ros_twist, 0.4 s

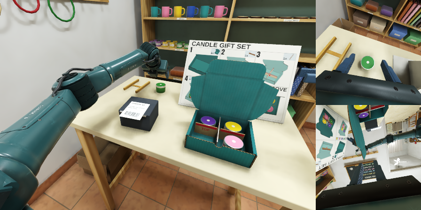R 577 -156 240, 0 100 -8, -100 0 -2, 30. L 769 332 99, 71 11 -69, 14 -99 -1, 76. Base. Head 25 32. Camera 111 37 370, 77 35 -53, 42 -91 0

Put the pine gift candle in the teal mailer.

right_twist: {linear: {x: 0.000, y: 0.000, z: 0.000}, angular: {x: 0.00, y: 0.00, z: 0.00}}
right_gripper: {position: 0.030}
left_twist: {linear: {x: 0.026, y: -0.006, z: -0.078}, angular: {x: 0.00, y: 0.00, z: 0.00}}
left_gripper: {position: 0.076}
cmd_vel: {linear: {x: 0.000, y: 0.000}, angular: {z: 0.000}}
head: {pan: 0.00, tilt: 0.00}
